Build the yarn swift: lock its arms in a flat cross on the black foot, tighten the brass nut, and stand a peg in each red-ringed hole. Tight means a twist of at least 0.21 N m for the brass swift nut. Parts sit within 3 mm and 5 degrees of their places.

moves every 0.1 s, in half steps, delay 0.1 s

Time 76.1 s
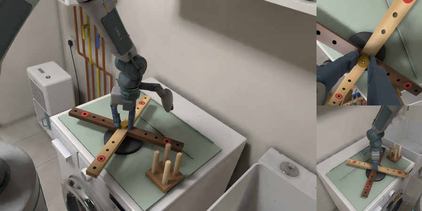C537 R488660425500600500600500492028e448517387

R498500492498520501500
R499500494498512501500
hold
hold
hold
R499500494500510500500
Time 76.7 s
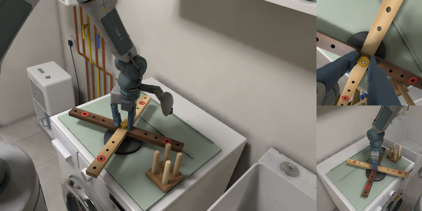C537 R488660425500600500598500481028e448517387

R498500492500520500500
R498500492500522500500
R497500495500518500500
hold
R498500496
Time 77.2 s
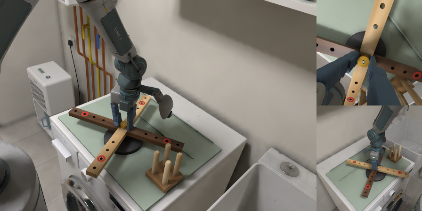C537 R488660424500600500595500468028e448517387

R498500496500502500500
hold
hold
R498500496500508500500
R497500495500516500500
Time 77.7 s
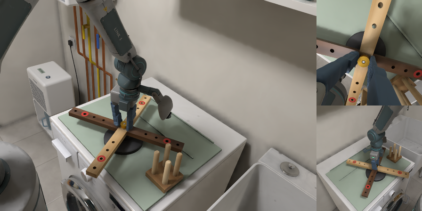C537 R488660424500600500594500466028e448517387

R497500495500518500500
R497500495500516500500
hold
hold
hold
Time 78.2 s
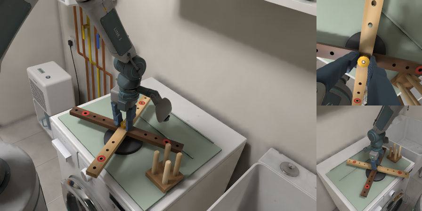C537 R488660424501600500589499455028e448517386

R497500495501508502500
R497500495501514502500
R497500495500514500500
R497500495500512500500
hold
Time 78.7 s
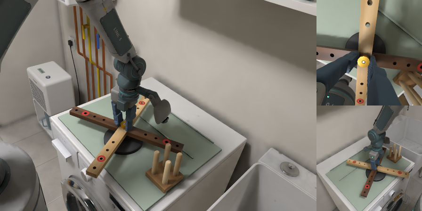C537 R488660423501600500586499449028e447517386

hold
R499498498500500500500
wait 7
R499498498500500500510
R499498498500498500509
R498500496
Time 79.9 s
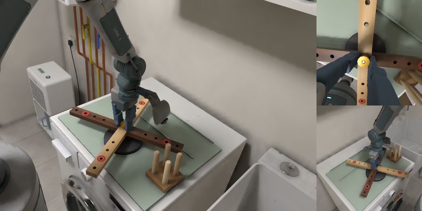C537 R488660423501600500585499447028e447517386

R498500496500496500500
R499500498500492500500
R504500498500476500500
R505500502500458500500
R507500508500426500500
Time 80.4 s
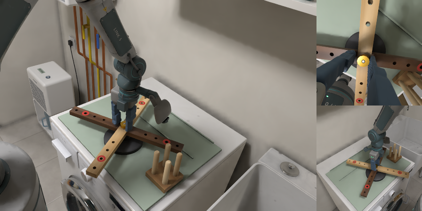C537 R488660423501600500589500454037e448517386

R503500514500398500500
R498500517500382500500
R494500519500384500500
R490500515501406502500
R488500507501434502463
